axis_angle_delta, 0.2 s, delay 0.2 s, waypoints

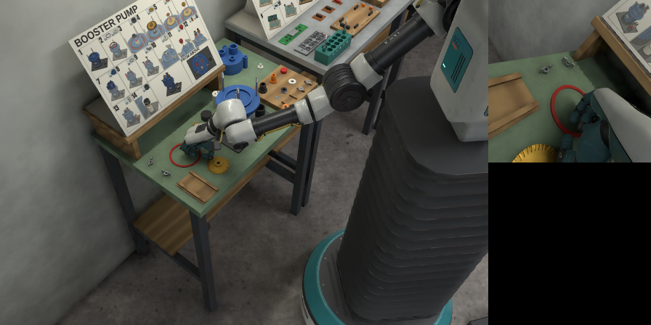R 629 -214 780, 0 0 -100, 95 -32 0, 9, tips 18 30 106, 17 65 108, 6 44 74, -10 40 66, -21 39 60. Base. Camera 574 733 1898, -6 -63 -77, -100 9 0

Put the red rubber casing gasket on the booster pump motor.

position: 0.0 0.0 -0.6; rotation: -0.01 -0.44 0.90 0.4; gripper: 0.9; thumb: 0.0 0.0 0.0; index: 0.0 -0.1 0.0; middle: 0.0 0.0 0.0; ring: 0.0 0.0 0.0; little: 0.0 0.0 0.0
base: 0.0 0.0 0.0
